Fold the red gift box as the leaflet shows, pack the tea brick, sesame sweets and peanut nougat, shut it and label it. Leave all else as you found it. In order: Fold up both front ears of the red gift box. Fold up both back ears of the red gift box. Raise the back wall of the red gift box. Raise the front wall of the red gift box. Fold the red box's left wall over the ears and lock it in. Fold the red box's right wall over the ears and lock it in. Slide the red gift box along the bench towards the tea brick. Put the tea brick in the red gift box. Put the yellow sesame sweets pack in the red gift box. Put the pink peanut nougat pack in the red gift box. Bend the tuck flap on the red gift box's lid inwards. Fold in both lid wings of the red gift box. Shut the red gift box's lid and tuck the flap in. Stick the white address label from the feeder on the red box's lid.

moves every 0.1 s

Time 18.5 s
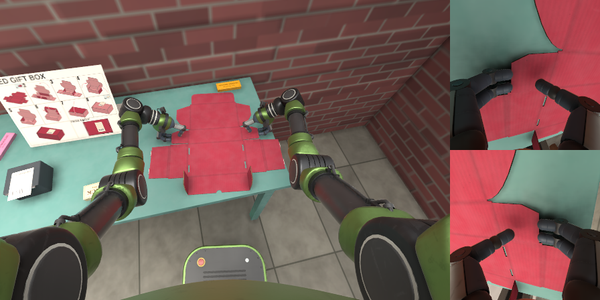C560 R533699392473596498596527507034t500476630i512526632m488526632e558631309 L442699385527596502596473508033t500524629i512474632m488474632e430636298

R494481498500500511500i500495499 L506482498501500489500i500505498m500505498
R492481498499499512500i500494498m500494498 L508482499501500488500i500506498m500506498
R488481497499499512500i500493498 L512481500501500488500i500507497m500507497
R484481497499499513500i500492498m500492498 L516481500501500488500
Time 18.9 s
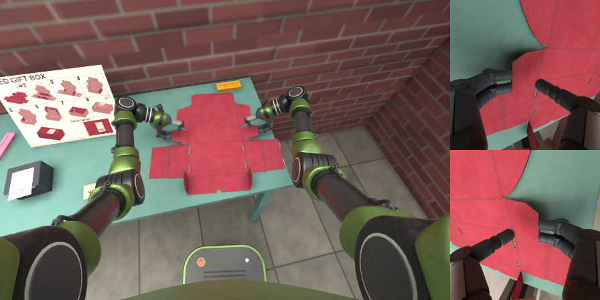C560 R531692392460592497591540507034t500476630i512527631m488526631e560630311 L444692385540592503591460507032t500524629i512475631m488475631e428635299

R480482497499500513500i500492498m500492498 L520481500501501487500i500507498m500507498
R476484496499500513500i500492499 L524484501501501487500
R472488496498500512500 L527487501501500488500m500504501
R470491496498499511500m500499502 L529490501500500489500i500500503m500501503
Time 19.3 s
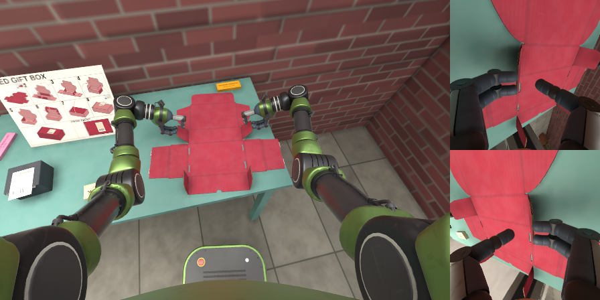C559 R524684392448585497585552507025t500476630i512517627m488517627e559631311 L451685386552585504585448506024t500524629i512483627m488483627e428636300

R469494495499499510500i500502503m500502503 L530494501500500490500m500498504
R468498495499500509500i500505504m500505504 L531497501500500491500i500495505m500495505
R467502495499500508500i500507505m500507505 L532502501501500492500i500493505m500493505
R468505496499500507500i500506503m500506502 L533505501501500493500i500495502m500493504
